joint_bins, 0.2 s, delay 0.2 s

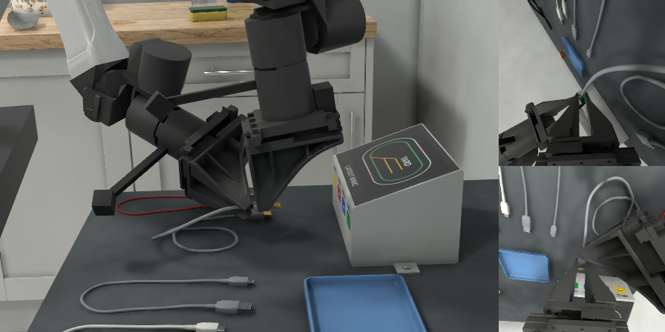R joints 19 42 71 60 93 24, 470 -149 70, 14 0 -99, 10 100 1, 14. L joints 45 44 111 -46 90 70, 447 -145 61, 67 -67 -32, 2 46 -89, 13. Camera 345 -876 361, 15 93 -32, 99 -17 -4

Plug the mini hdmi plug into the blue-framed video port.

128 128 128 128 128 128 45 128 128 128 128 128 128 0
